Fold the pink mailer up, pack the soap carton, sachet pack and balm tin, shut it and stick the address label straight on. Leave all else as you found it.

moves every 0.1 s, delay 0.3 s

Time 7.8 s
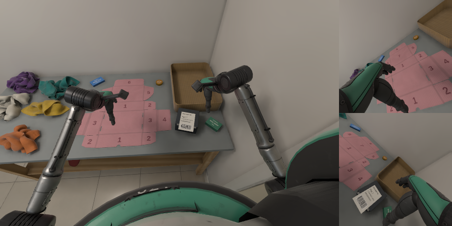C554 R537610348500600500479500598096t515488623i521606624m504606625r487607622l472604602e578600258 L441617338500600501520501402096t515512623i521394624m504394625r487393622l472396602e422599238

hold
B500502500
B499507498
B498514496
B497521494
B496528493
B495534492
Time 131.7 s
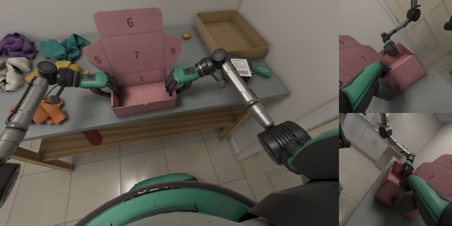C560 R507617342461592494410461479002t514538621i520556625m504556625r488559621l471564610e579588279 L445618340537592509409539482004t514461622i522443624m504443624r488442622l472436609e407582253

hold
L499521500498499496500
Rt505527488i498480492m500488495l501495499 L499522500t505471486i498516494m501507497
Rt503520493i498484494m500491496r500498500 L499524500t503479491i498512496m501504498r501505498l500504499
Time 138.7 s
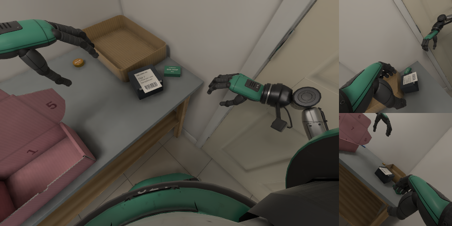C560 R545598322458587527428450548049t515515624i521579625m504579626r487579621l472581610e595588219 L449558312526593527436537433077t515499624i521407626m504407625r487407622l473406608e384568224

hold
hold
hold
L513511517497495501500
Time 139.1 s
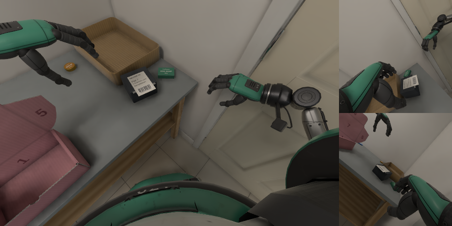C560 R545598322458587527428450548049t515515624i521579625m504579626r487579621l472581610e596588220 L449558312526593527436538433077t515499624i521407626m504407625r487407622l473406608e385568224

L525522532495489502500e511507537
L531527538494487502500e520514545
L532527539494487502500e527515545
L532526538494488503500e531514544
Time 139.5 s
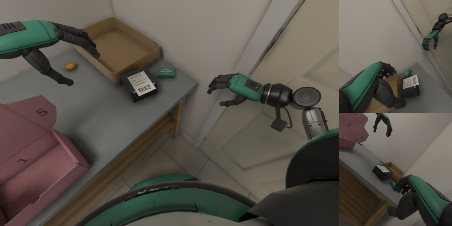C560 R545598322458587527428450548049t515515624i521579625m504579626r487579621l472581610e596588220 L453561317523594526439535429077t515499624i521407626m504407625r487407622l473406608e387569231

L531526537495488503500
L531527538495487503500
L531526539495487503500
L532526538494487503500
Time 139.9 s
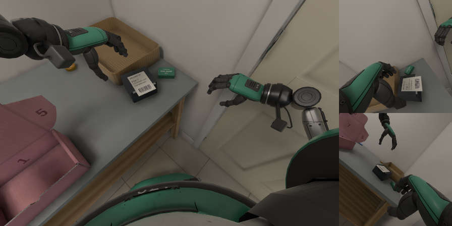C560 R545598322458587527428450548049t515515624i521579625m504579626r487579621l472581610e596588219 L465573333516597520452525416077t515499624i521407626m504407625r487407622l473406608e399575250

L531527538494487503500
L531527538495487502500
L531527538495487502500
L531527538495487503500
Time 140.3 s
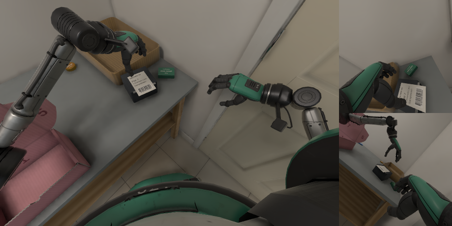C560 R545598322458587527428450548049t515515624i521579625m504579626r487579621l472581610e596588219 L478584349509599513468515406077t515499624i521407626m504407625r487407622l473406608e416576265

L530527538495487503500
L530526536495488502500e548475524
L528524534495489502500e546465524
L518515523498492502500e533471516
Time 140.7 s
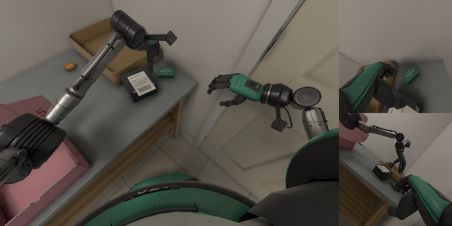C560 R545598322458587527428450548049t515515624i521579625m504579626r487579621l472581610e596588219 L491596366503600505486506401077t515499624i521407626m504407625r487407622l473406608e437572277

L507506510500496501500
hold
hold
L500517500501499500500e499501500
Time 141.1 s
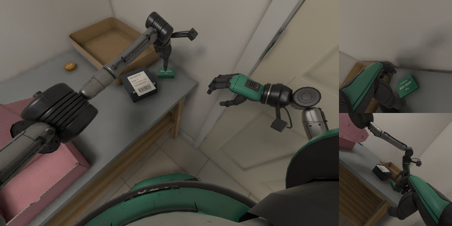C560 R545598322458587527428450548049t515515624i521579625m504579626r487579621l472581610e595588219 L500605377500600499500499400077t515499624i521407626m504407625r487407622l473406608e451561283

L501533501500498500500e502500500
L500536501500498500500e504499501
L501530500e504497501
L500522500e504496501
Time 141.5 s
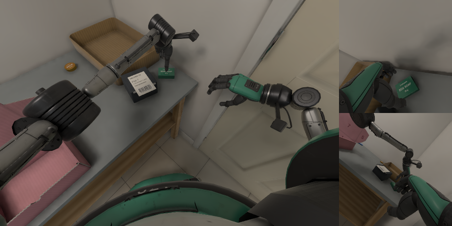C560 R545598322458587527428450548049t515515624i521579625m504579626r487579621l472581610e596588220 L500610378500600500501500400077t515499624i521407626m504407625r487407622l473406608e451561284

L499515500e504497501
L499508500e502499500
hold
hold
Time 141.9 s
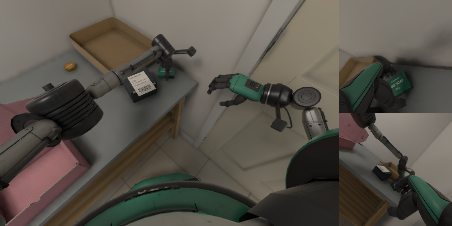C560 R545598322458587527428450548049t515515624i521579625m504579626r487579621l472581610e596588219 L500622378500600500502500400077t515499624i521407626m504407625r487407622l473406608e453559284

Lt500497500i500502500m500503500r500502500l500503501
Lt500491500i500508500m500509500r500508500l500508502
Lt500488500i500511500m500512500r500511500l499512501
Lt500488500i500511500m500512500r500512500l499510500
Lt500489500i500511500m500511500r500511500
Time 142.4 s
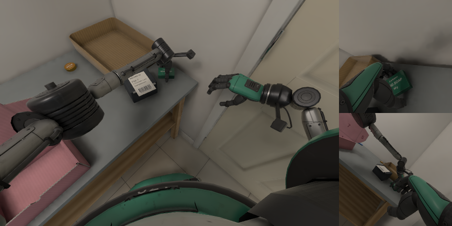C560 R545598322458587527428450548049t515515624i521579625m504579626r487579621l472581610e595588220 L500623378500600500503500400074t515498624i521408625m504408625r487408622l473409609e453560284

Lt500498500i500502500m500501500r500505500l500501499
Lt500494500i500502500m500500499r500501500
Lt500489498i500503499m500500499r500501500
L500500500t500489499
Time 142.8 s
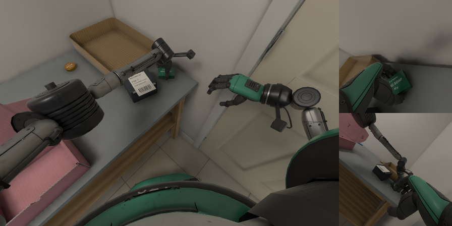C560 R545598322458587527428450548049t515515624i521579625m504579626r487579621l472581610e595588220 L500623378500600500502500400051t515487625i521421626m504421626r487421622l473421609e453560284

Lt500488499i500506500m500505500l500503500
Li500507500
Lr500502499
Lt499488498l500501500
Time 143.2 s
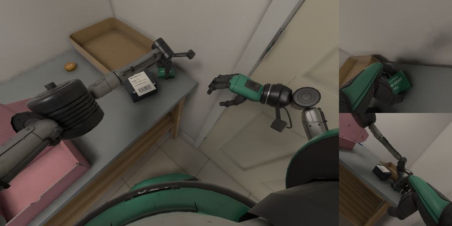C560 R545598322458587527428450548049t515515624i521579625m504579626r487579621l472581610e595588220 L500623378500600500503500400050t516485624i521420625m504420625r487421622l473421609e453560284

L500496500
L500476500e488488506
L500453501e479473512
L500442500e479464512
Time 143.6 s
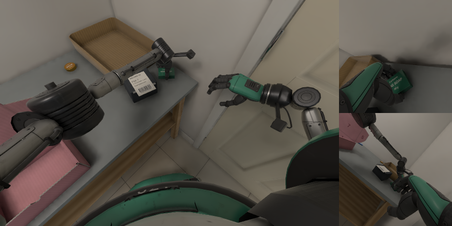C560 R545598322458587527428450548049t515515624i521579625m504579626r487579621l472581610e595588219 L500623378500600500503500400049t516485624i521421626m504421625r487421621l473423609e453559284

L499444495500499500500e480465509
L497453481500498500500e471474504
L495466464499496501500e463486499
L493481452499495501500e462495495
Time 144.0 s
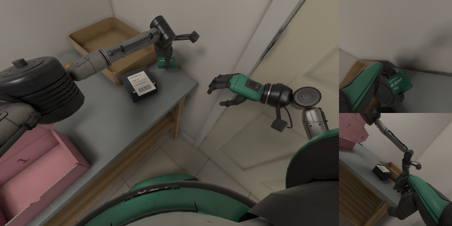C560 R545598322458587527428450548049t515515624i521579625m504579626r487579621l472581610e596588219 L500602378500600500503500400049t516486624i521421626m504421625r487421621l473423609e444547288

L492491447499494501500e465500493
L491495445499494501500e469501492
L491496444499494501500e474502491
L492496444499494501500e478499492
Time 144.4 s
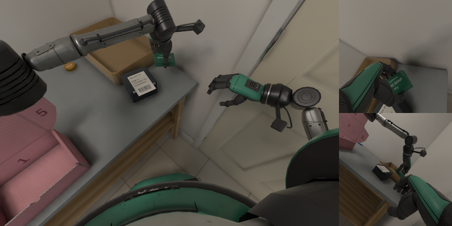C560 R545598322458587527428450548049t515515624i521579625m504579626r487579621l472581610e596588219 L498592359499600500510500401049t516486624i521421626m504421625r487421621l473423609e429543287

L493496447499494501500e483495494
L495498466499496501500e491496497
hold
L500500499
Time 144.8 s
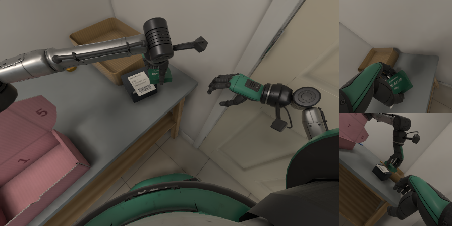C560 R545598322458587527428450548049t515515624i521579625m504579626r487579621l472581610e596588220 L494591335498600500519501402049t516486624i521421626m504421625r487421621l473423609e418543283

hold
Lt498488498
B497502507
B493506518
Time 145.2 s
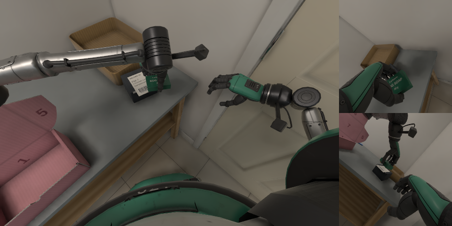C560 R545598322458587527428450548049t515515624i521579625m504579626r487579621l472581610e595588219 L493591332497600500520500402049t516486624i521421626m504421625r487421621l473423609e417543283

B487510532
L498498497500500500500 B483513543
B478516554
B475519563
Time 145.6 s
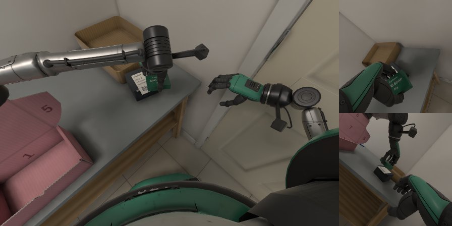C560 R545598321458587527428450548049t515515624i521579625m504579626r487579621l472581610e595588219 L493591332497600499520500402050t515486624i521421626m504421625r487421621l473423609e417543282

B472520569
B470521573
B469522576
B470522576
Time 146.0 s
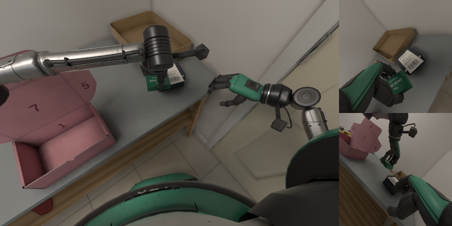C560 R545598322458587527428450548049t515515624i521579625m504579626r487579621l472581610e596588219 L493591332497600499520500402050t515486624i521421626m504421625r487421621l473423609e418543283

B471520573
B473519568
B476518560
B480515551
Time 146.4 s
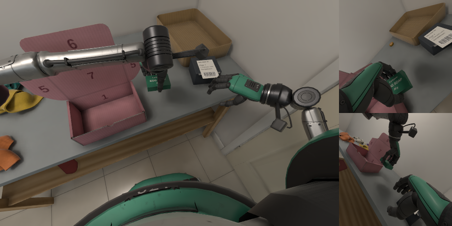C560 R545598322458587527428450548049t515515624i521579625m504579626r487579621l472581610e596588220 L493591332497600499520500402050t515486624i521421626m504421625r487421621l473423609e418543283

B484512540
B489508528
B494505515
hold
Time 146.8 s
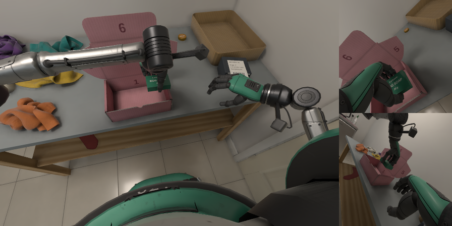C560 R545598322458587527428450548049t515515624i521579625m504579626r487579621l472581610e596588220 L493591332497600499520500402050t515486624i521421626m504421625r487421621l473423609e418543284

L501500502
hold
hold
hold
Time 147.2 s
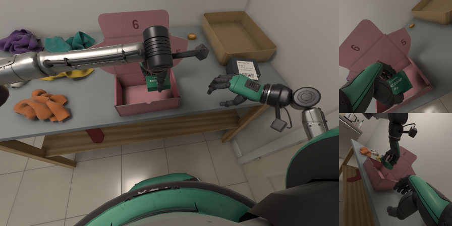C560 R545598322458587527428450548049t515515624i521579625m504579626r487579621l472581610e596588219 L493591332497600499520500402050t515486624i521421626m504421625r487421621l473423609e418543283

L496514516
L494529531
L494539528
L496543517e506516498
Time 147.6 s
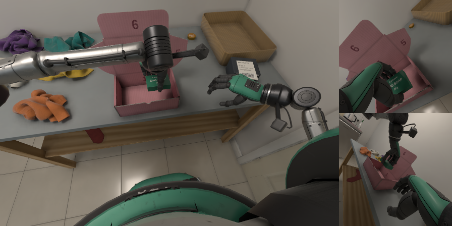C560 R545598322458587527428450548049t515515624i521579625m504579626r487579621l472581610e596588220 L493593335497600499520500402050t515486624i521421626m504421625r487421621l473423609e418544284

L498544508t500488499m500504499r501501500e506516498
L499542504e506517497
L500536502e505516497
L500527501e504511497
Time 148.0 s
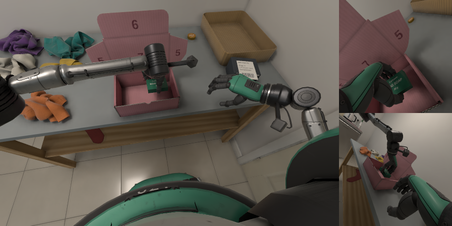C560 R545598322458587527428450548049t515515624i521579625m504579626r487579621l472581610e596588219 L491611344497600499520499402050t515486624i521421626m504421625r487421621l473423609e421550283

L500515500
hold
hold
hold
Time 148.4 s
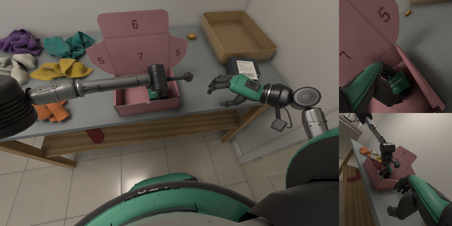C560 R545598322458587527428450548049t515515624i521579625m504579626r487579621l472581610e596588219 L491623344497600499520500402049t515486624i521421626m504421625r488421621l473423609e423555282

Lt500491499i500504499m500503499r500501500
Lt500497500i500501500m500501500r500501500
Lt500501500i500499500m500499500r500499500l500499500
Lt500501500i500499500m500499500r500498500l500498500
Lt500502500i500498500m500498500r500497500l500497500
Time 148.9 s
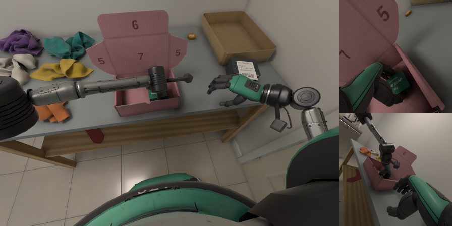C560 R545598322458587527428450548049t515515624i521579625m504579626r487579621l472581610e595588220 L491623344497600499520500402050t515486624i521421625m504421625r488421621l473423609e423555282

Lt500502500i500497500m500497500r500497500l500497500
Lt500506500i500493500m500494500r500494500l500493500
Li500491500l500491500
Li500491500
Lt500501500i500494500l500498500
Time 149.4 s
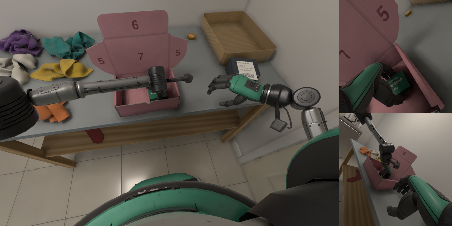C560 R545598322458587527428450548049t515515624i521579625m504579626r487579621l472581610e595588220 L491623344497600499520500402057t515490624i521419625m504417625r488417622l473418609e423555282

Lm500499500l500499500
hold
Li501500500
hold
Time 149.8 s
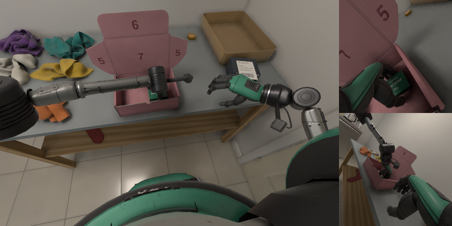C560 R545598322458587527428450548049t515515624i521579625m504579626r487579621l472581610e595588220 L491623344497600499520500402066t515493624i521410625m504414625r488413621l473410609e423555282

L500496499i501501500
L500477498i500502500
L501456495i500503500
L503447490i499502500e491478504
L501449485e490477503
L489456484500497500500e484481498
